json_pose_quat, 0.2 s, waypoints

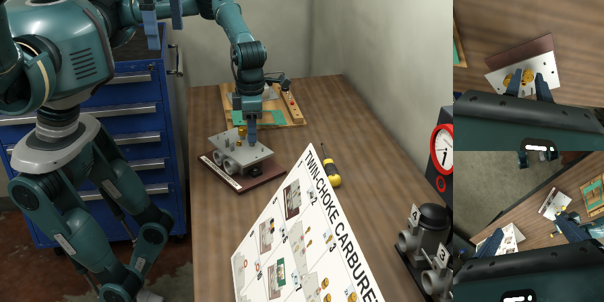R 390 -148 411, 0 0 -100, 0 100 0, 110. L 516 13 104, 0 1 -100, 27 -96 -1, 29. Base. Camera 738 -925 674, -25 80 -54, 96 26 -5
{"right": {"position": [0.390, -0.148, 0.411], "rotation": [0.000, 0.000, -1.000, 0.000], "gripper": 0.110}, "left": {"position": [0.516, 0.013, 0.104], "rotation": [0.005, -0.991, -0.135, -0.001], "gripper": 0.029}, "base": [0.000, 0.000, 0.000]}

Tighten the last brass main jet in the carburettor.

{"left": {"rotation": [0.006, -0.930, -0.367, -0.004]}}
